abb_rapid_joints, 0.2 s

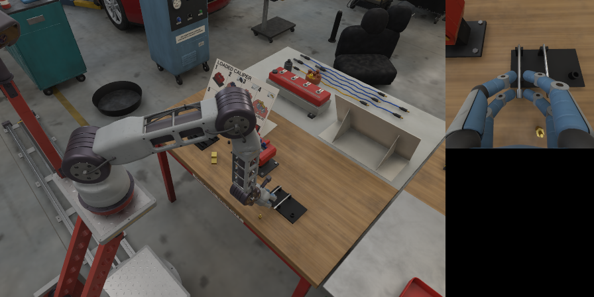R joints 38 69 110 -37 -39 91, 620 -283 52, 63 -2 -78, -3 -100 0, 10, tips 18 -12 147, 18 14 147, -18 13 147, -18 -15 146. Torso joints 630. Base. Camera -18 -668 1149, 47 48 -74, 71 -70 -1
MoveAbsJ [37.8,69.2,110.3,-36.6,-38.6,90.6], vmax, fine, tool0;
g_MoveTo 9.6;
Set_thumb [18.4,-12.0,146.8];
Set_index [18.4,13.6,146.8];
Set_middle [-18.4,13.3,146.7];
Set_ring [-18.4,-15.4,146.4];
Set_torso [630.2];
Set_base [0.0,0.0,0.0];

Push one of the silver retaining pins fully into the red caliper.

g_MoveTo 0.7;
Set_thumb [18.4,-7.0,146.8];
Set_index [18.4,8.6,146.8];
Set_middle [-18.4,8.3,146.7];
Set_ring [-18.4,-10.4,146.4];
